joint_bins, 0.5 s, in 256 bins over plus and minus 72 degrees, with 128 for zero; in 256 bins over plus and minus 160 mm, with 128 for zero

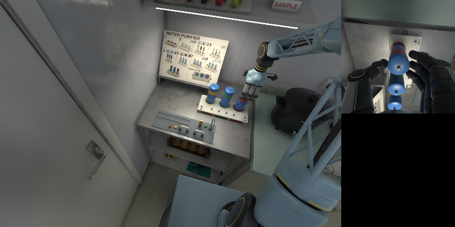R joints 25 42 29 94 -24 51 -163, 768 -57 981, -1 0 -100, -100 5 1, 54, tips 0 -39 176, 30 35 178, 0 39 179, -30 35 178. Torso joints 531. Base. Camera 11 222 1673, 57 15 -81, 25 -97 0

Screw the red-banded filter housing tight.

116 124 110 128 143 124 182 60 128 150 119 128 117 125 128 115 124 128 118 125 128 128 128 128
